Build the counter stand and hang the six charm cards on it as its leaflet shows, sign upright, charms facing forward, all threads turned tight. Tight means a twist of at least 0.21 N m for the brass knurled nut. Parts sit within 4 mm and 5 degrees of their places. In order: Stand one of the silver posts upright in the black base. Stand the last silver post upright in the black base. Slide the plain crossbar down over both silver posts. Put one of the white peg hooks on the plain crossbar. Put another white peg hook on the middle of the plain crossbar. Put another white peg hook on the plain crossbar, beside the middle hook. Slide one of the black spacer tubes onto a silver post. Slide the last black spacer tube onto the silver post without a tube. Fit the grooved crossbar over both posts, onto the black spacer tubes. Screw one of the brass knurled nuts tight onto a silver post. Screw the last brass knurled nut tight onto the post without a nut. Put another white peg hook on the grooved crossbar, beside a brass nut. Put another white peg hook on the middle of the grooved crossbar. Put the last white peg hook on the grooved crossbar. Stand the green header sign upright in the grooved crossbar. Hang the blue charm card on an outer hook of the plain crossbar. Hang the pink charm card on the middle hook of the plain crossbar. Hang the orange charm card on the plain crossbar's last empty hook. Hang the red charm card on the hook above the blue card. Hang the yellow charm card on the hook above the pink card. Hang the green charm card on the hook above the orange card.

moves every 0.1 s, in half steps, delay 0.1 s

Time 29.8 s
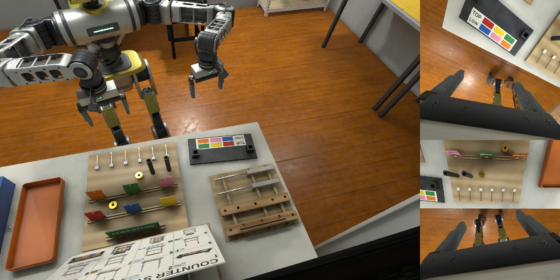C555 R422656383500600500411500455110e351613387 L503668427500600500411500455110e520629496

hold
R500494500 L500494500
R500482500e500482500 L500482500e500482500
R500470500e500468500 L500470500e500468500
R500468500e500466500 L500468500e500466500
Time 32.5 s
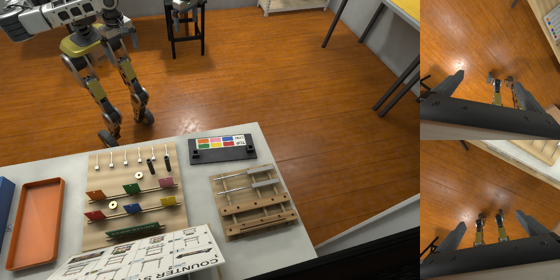C555 R420650463500600500436500423110e354607437 L476661536500600500437500423110e463622605

B472499523
B483500514
R500502497 L501502496
B505500501
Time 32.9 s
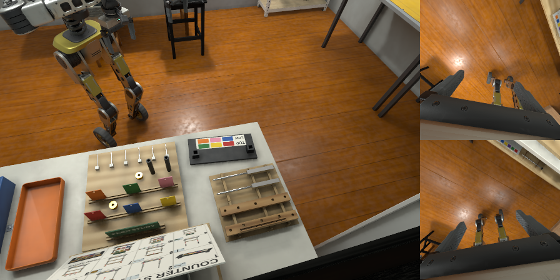C555 R416650476500600500442500418110e352607445 L466661553500600500442500418110e449622621

B514500502
B522500505
B529500507
B537500508
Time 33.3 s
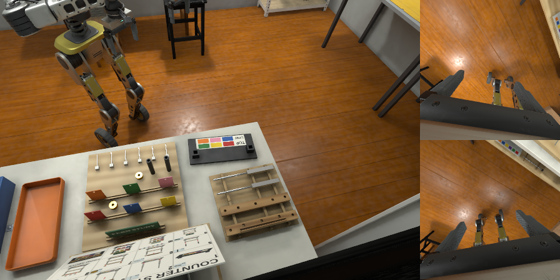C555 R421650473500600500443500418110e357607442 L471661551500600500443500418110e453622619

B544501509
B550501511
B556501512
B561500513
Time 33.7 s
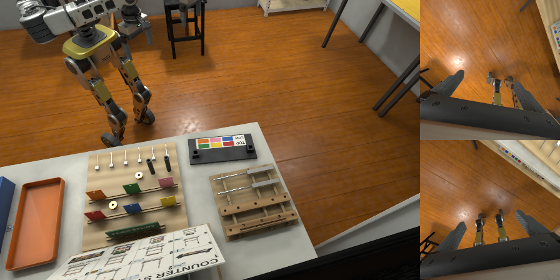C555 R438650465500600500445500416110e375607433 L486661544500600500445500416110e466622612

B565500514
B568501515
B570501515
B571501515
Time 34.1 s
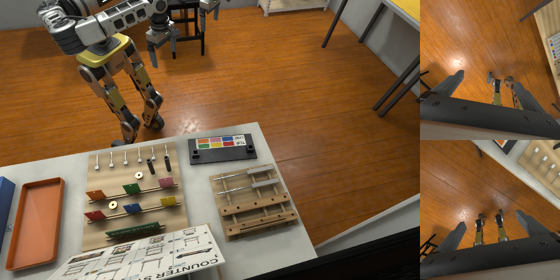C555 R465650454500600500449500414110e403607419 L510661535500600500449500414110e487622602

B571501515
B570501515
B568501514
B565501514
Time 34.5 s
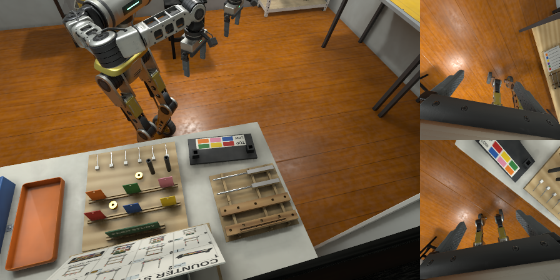C555 R495650443500600500453500412110e435607405 L536661526500600500453500412110e510622592

B560501513
B555501512
B549500510
B543500509
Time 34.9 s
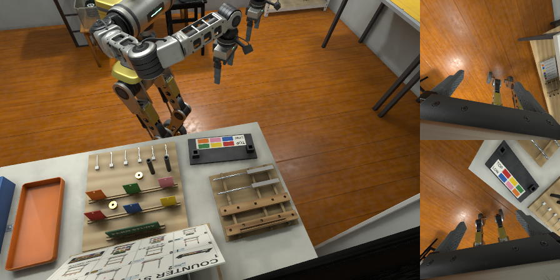C555 R522650435500600500456500410110e463607394 L560661519500600500456500410110e531622584

B536500508
B528500506
B519500504
B511500502
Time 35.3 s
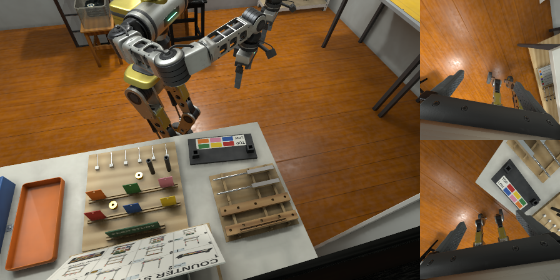C555 R538650430500600500458500409110e480607388 L574662515500600500459500409110e544622579

hold
hold
hold
hold
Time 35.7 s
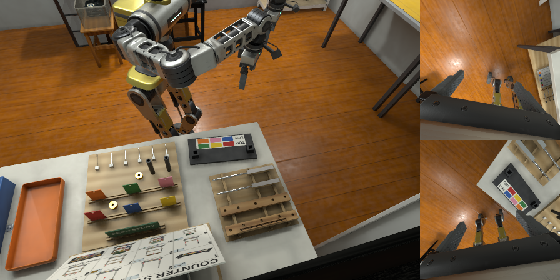C555 R541650429500600500459500409110e483607387 L576661515500600500459500409110e546622578

hold
hold
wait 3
R499502504503500500500
R499502513509502502500
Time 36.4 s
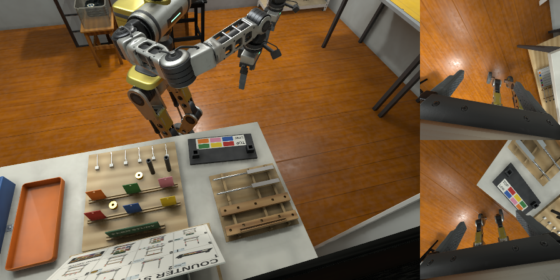C555 R541650429500600500459500409110e483607387 L576661515500600500459500409110e546622578

R497504521514504502500
R496504531521504503500e496502496
R495502538527506506500e494502495
R496500545533508506500e497510494
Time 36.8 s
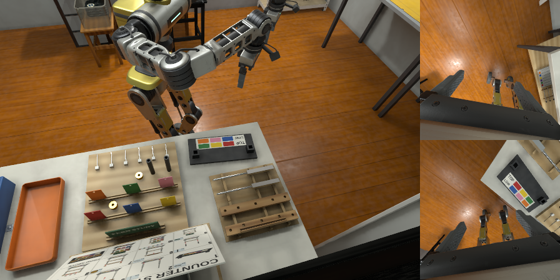C555 R540651433498599510457509410110e483608387 L576661515500600500459500409110e546622578

R497496554537512507500e500518494
R496490561543516509500e498518493
R497480565549518512500e493514490
R500470565554520515500e493518490
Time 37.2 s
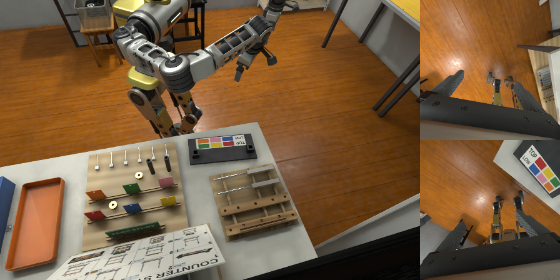C555 R539650445495593537448529420110e482611385 L576661515500600500459500409110e546622578

R506460565557524517500e491522489
R511446562562528519500e490522488
R519434553565532524500e491524489
R530424541566536528500e493524490
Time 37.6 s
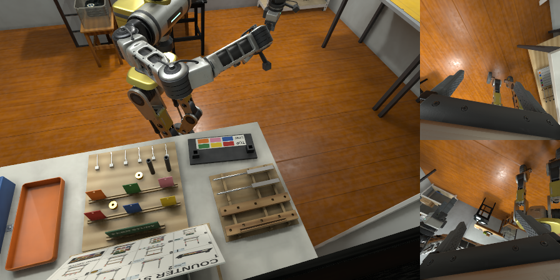C555 R540641459495568573431551448110e481615383 L576661515500600500459500409110e546622578

R541416527569540531500e491528489
R551410509571542535500e487526488
R562412486571544541500e488528489
R573418461573544545500e485528489 Le500502500
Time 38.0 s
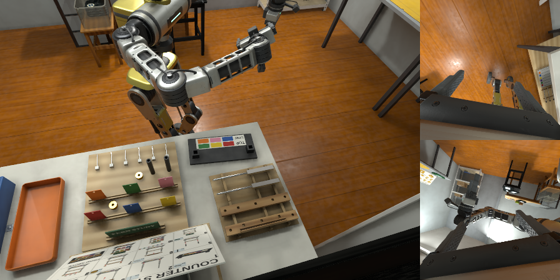C555 R549624465510525596411546497110e479620381 L576661515500600500459500409110e546622578

R582430440574546549500e484530488
R588446418573546553500e485526489
R591466401572544558500e483526489
R589490389572542561500e486532492
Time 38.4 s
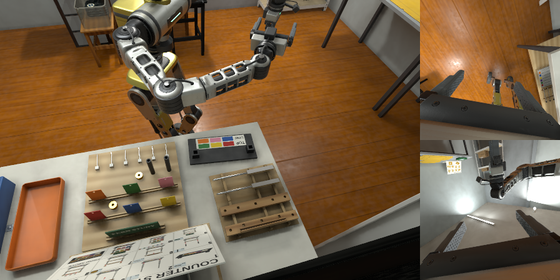C555 R566609453542482589410500543110e476625379 L576661515500600500459500409110e546623578

R582516377572542563500e480528490
R574542372571538565500e481526491
R562566376571536565500e483528492
R553586362571538568500e478524491
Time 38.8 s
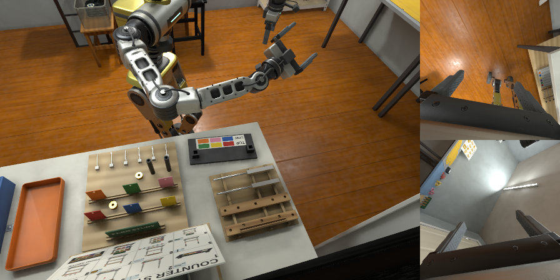C555 R584611427577471557440437549110e472631377 L576661515500600500459500409110e546623578

R539610327575544575500e471516487
R515628297578552577500e464510483
R484638304581552574500e461510483
R459638332581550569500
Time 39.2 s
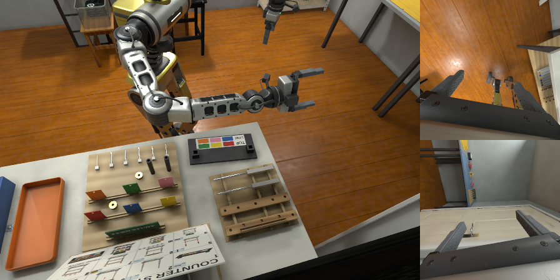C555 R592634391598498517496401511110e466634374 L576661515500600500459500409110e546623578

R439628363578546560500
R426620389575542555500
R420604413573538548500
R419588437567534542500e473496491
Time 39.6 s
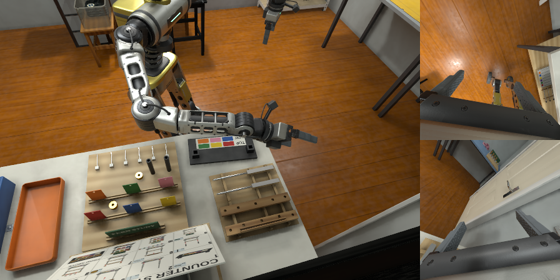C555 R580662360591541496533420450110e458637371 L576661515500600500459500409110e546623578

R420574457561530537500e476494491
R427558471555528532500e476496494
R433546482548524528500
R442534490542518522500
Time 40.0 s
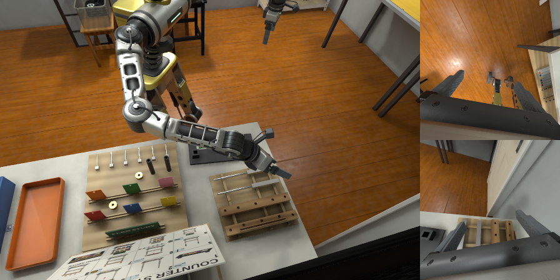C555 R563678350576565502533464413110e452636370 L576661515500600500459500409110e546623578

R452524494536514517500
R463516496529512513500
R472510498520510510500
R483506501513506507500
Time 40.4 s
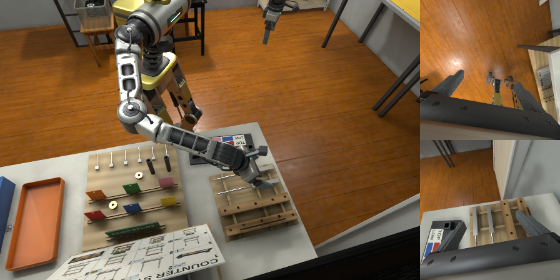C555 R552684348567573513525494403110e449637369 L576661515500600500459500409110e546623578

R493502502
hold
R500500500
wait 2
R500512500500500500460
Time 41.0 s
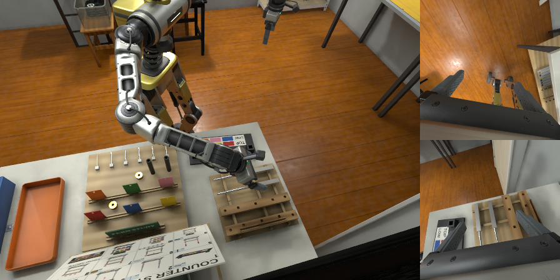C555 R549685348565574515523500403110e448637369 L576661515500600500459500409110e546623578

R499526501500500500460
R497548500500500500460
R499568499500500500470
R500578500e517526508
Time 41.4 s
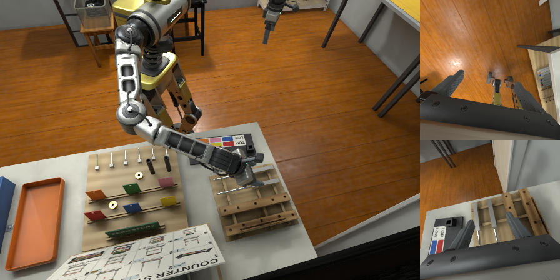C555 R549690348565574515523500403059e448639369 L576661515500600500459500409110e546623578

R500574500e519528509
R500554500500500500500
R500536500
R500516500
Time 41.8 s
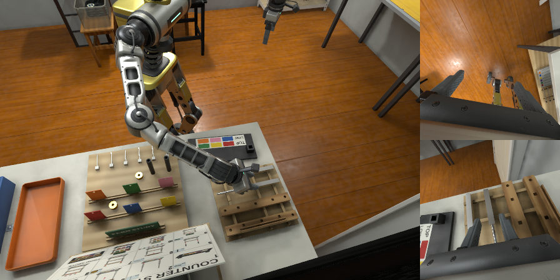C555 R549705348565574515523500403040e452645372 L576661515500600500459500409110e546623578

hold
hold
R500500500
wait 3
R504508501
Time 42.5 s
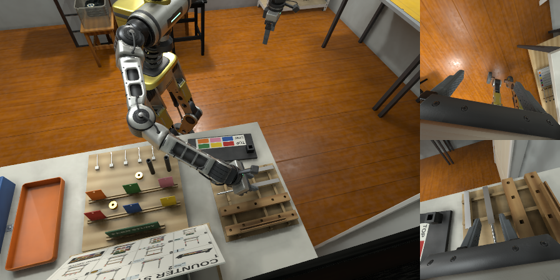C555 R549707348565574515523500403040e452646372 L576661515500600500459500409110e546623578

R509516502
R513526504
R513530504
R511528502
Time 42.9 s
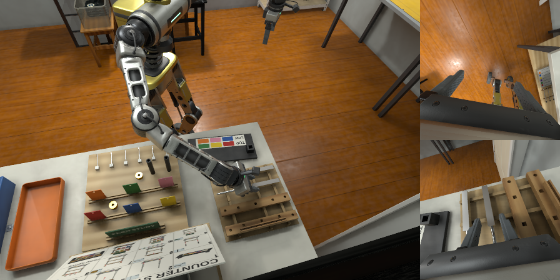C555 R551711349565574516523500403040e455648373 L576661515500600500459500409110e546623578

R510520501
R504512501
hold
hold
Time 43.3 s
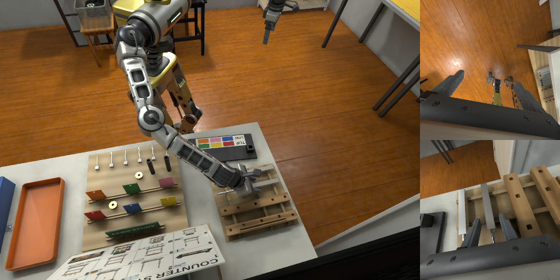C555 R553715349565574516523500403040e458651376 L576661515500600500459500409110e546623578

R500500500500500500460
hold
hold
hold
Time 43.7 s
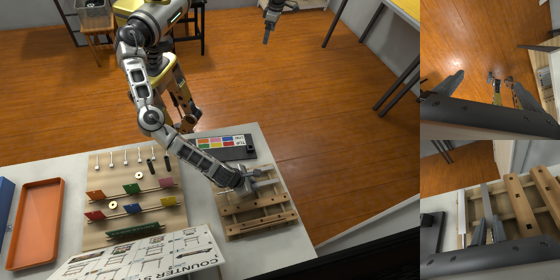C555 R553715349565574516523500403015e458651376 L576661515500600500459500409110e546623578

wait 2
R500484500
R500472500499498501500
R500468500493492499500
R502472504484484496500
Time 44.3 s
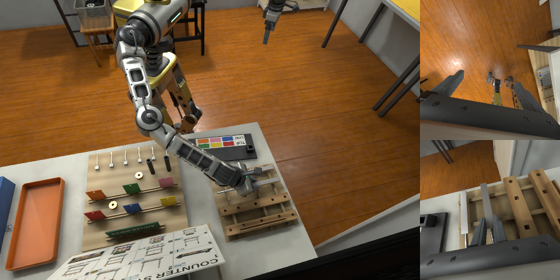C555 R553712349564575515524499403015e457649375 L576661515500600500459500409110e546623578

R500470511469468493500
R501466523457454491500e475476486
R499464531450448489500
R499466540447448490500
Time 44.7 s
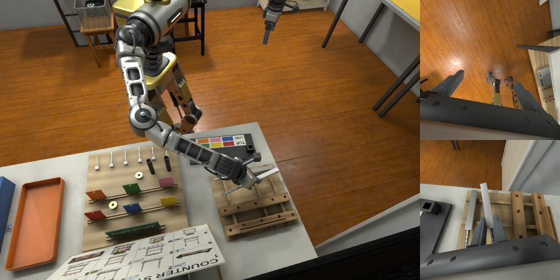C555 R553705352565575513548474416015e454646372 L576661515500600500459500409110e546623578

R499466543447446490500
R499468545447446490500
R499470545447446490500
R498472550447446490500
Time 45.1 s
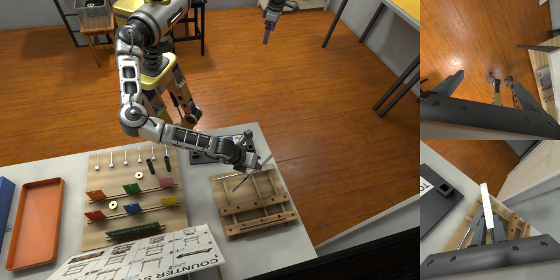C555 R553698362566575509571443458015e448641370 L576661515500600500459500409110e546623578

R498474550449446491500
R499476548449446491500
R499478548447446490500e493484496
R498480547447446490500
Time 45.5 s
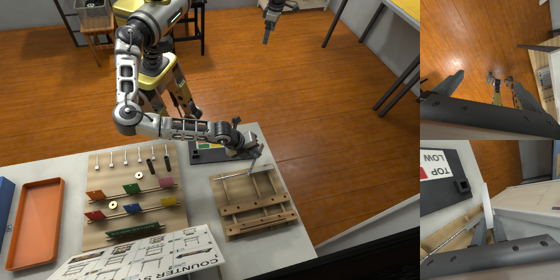C555 R552693372568573507572432513015e445639369 L576661515500600500459500409110e546623578

R496480545447446490500
R498480544449446491500
R499482543449446491500
R499484540447446490500
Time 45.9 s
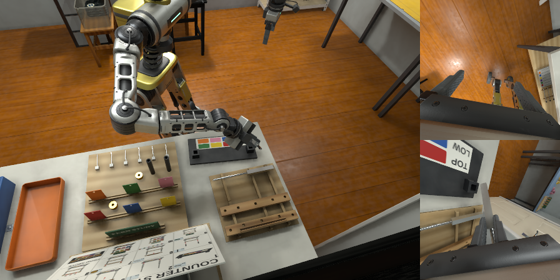C555 R552689382570571506551444565015e443636368 L576661515500600500459500409110e546623578

R497486536447446490500
R499486531447446490500
R500490527449448491500
R500494521451450491500
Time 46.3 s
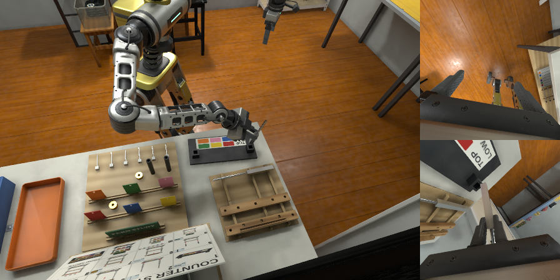C555 R552686389573568507515474596015e443635368 L576661515500600500459500409110e546623578

R499498513461460492500
R499500504474472495500
R499502501489486498500
R500500500496496499500
